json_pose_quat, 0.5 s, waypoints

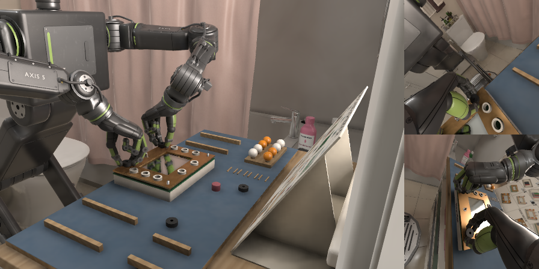R 352 -79 65, -1 -1 -100, 55 83 -1, 17, tips 14 32 124, 24 63 125, 6 64 124, -10 43 56, -22 41 51. L 354 71 67, 0 0 -100, 98 -18 0, 16, tips 17 -31 124, 24 -64 125, 5 -61 124, -11 -43 56, -22 -42 51. Base. Camera 894 -661 423, -46 82 -34, 87 50 3
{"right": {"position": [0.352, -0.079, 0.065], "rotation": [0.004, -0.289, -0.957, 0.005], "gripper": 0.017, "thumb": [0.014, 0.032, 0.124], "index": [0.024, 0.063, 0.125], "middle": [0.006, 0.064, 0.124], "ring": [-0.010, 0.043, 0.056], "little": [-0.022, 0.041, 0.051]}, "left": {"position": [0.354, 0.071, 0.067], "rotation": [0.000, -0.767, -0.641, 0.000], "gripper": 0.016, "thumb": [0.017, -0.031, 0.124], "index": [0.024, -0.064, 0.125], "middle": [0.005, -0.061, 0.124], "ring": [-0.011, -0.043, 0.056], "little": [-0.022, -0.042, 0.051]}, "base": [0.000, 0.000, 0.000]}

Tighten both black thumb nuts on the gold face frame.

{"right": {"position": [0.352, -0.078, 0.068], "rotation": [0.003, -0.642, -0.767, 0.001], "gripper": 0.002, "thumb": [0.019, 0.042, 0.121], "index": [0.022, 0.057, 0.123], "middle": [0.006, 0.058, 0.122], "ring": [-0.010, 0.043, 0.055], "little": [-0.021, 0.041, 0.052]}, "left": {"position": [0.353, 0.070, 0.066], "rotation": [0.000, -0.958, -0.288, -0.003], "gripper": 0.001, "thumb": [0.015, -0.046, 0.119], "index": [0.023, -0.055, 0.122], "middle": [0.006, -0.058, 0.123], "little": [-0.021, -0.041, 0.051]}}
